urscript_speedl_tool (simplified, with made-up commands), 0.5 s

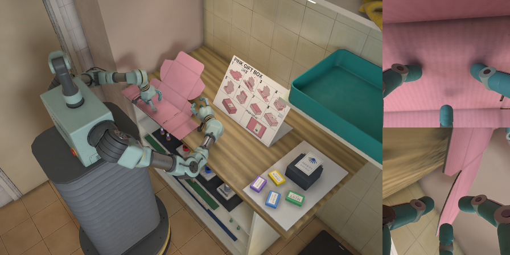R -19 1310 1297, -33 19 93, -50 -86 0, 34, tips 0 -25 147, 22 12 147, -21 12 147. L -277 1368 1372, 18 97 15, -93 12 36, 64, tips 0 40 147, 33 -22 147, -35 -20 147. Base. Camera 2191, -4 76 65, 100 5 0

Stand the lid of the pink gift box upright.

right: speedl(in_tool([0.021, 0.047, 0.156, -0.06, 0.12, -0.10]), a=5)
right: rq_move(200)
right: set_thumb([0.000, 0.006, 0.000])
right: set_index([-0.005, -0.002, 0.000])
right: set_middle([0.005, -0.002, 0.000])
left: speedl(in_tool([0.000, 0.000, 0.000, 0.00, 0.00, 0.00]), a=5)
left: rq_move(136)
left: set_thumb([0.000, 0.000, 0.000])
left: set_index([0.004, 0.003, 0.000])
left: set_middle([0.000, 0.000, 0.000])
set_base([0.000, 0.000, 0.000])
